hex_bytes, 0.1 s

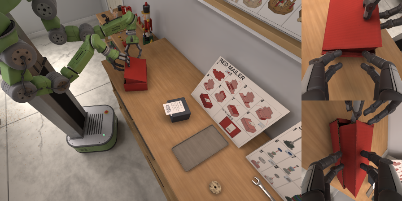R -203 756 814, 60 80 4, 80 -60 5, 44, tips 19 -30 146, 18 29 146, -18 29 146, -18 -28 146. L -152 781 933, 3 85 -53, -100 0 -6, 48, tips 18 32 146, 18 -32 146, -18 -32 146, -18 32 146. Base. Camera 870, -3 82 57, 100 4 0

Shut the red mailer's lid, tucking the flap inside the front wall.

8007CA82C800800800AB98008008008008008008008008008008008007FA81478F8008008009A6800800800800800800800800800800800800800800800
